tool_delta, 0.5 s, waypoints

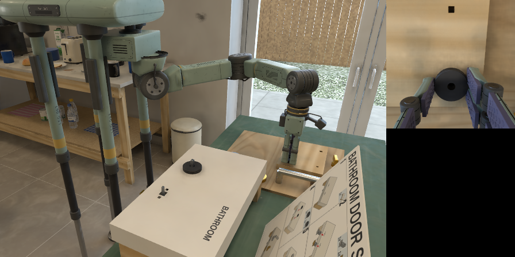R 316 480 821, 0 100 0, -46 0 -89, 38. Base. Camera 529, 0 42 91, 100 1 0

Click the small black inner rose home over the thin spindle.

R493514426500500499487 B500500500
